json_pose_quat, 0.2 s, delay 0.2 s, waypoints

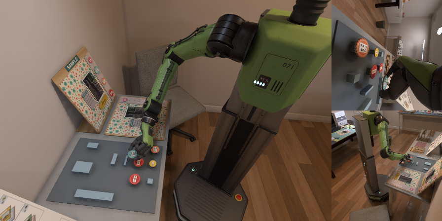R 355 -354 71, 76 -33 -56, 41 91 3, 25, tips 15 18 124, 15 73 125, 6 44 66, -10 42 59. Base. Camera 651 -15 761, -61 -38 -69, -57 82 4
{"arm": {"position": [0.355, -0.354, 0.071], "rotation": [0.463, 0.193, 0.861, -0.085], "gripper": 0.025, "thumb": [0.015, 0.018, 0.124], "index": [0.015, 0.073, 0.125], "middle": [0.006, 0.044, 0.066], "ring": [-0.010, 0.042, 0.059]}, "base": [0.000, 0.000, 0.000]}

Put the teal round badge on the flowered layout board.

{"arm": {"position": [0.348, -0.380, 0.086], "rotation": [0.445, 0.123, 0.886, -0.037], "gripper": 0.010, "thumb": [0.016, 0.023, 0.124], "index": [0.016, 0.068, 0.124]}, "base": [0.000, 0.000, 0.001]}
